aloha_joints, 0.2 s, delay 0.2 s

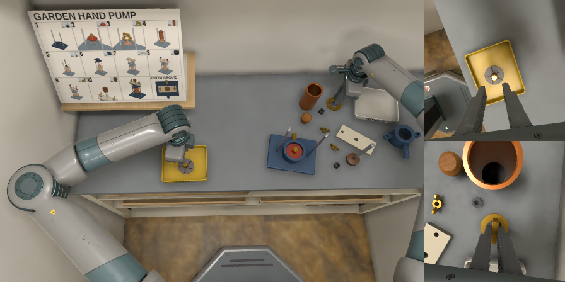R joints 93 31 -110 59 -78 76 -53, 767 -319 840, 0 0 -100, 98 -19 0, 11. L joints 97 51 -95 118 94 -88 -33, 530 253 936, 0 0 -100, 98 -18 0, 32. Torso joints 653. Base. Camera 208 165 1916, 35 -1 -94, -2 -100 0
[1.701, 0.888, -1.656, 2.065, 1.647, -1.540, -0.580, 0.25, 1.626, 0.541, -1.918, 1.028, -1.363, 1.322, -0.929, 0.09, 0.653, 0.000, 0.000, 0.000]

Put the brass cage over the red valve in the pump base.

[1.701, 0.889, -1.657, 2.067, 1.646, -1.540, -0.579, 0.25, 1.708, 0.584, -1.941, 1.232, -1.364, 1.332, -0.780, 0.00, 0.653, 0.000, 0.000, 0.000]
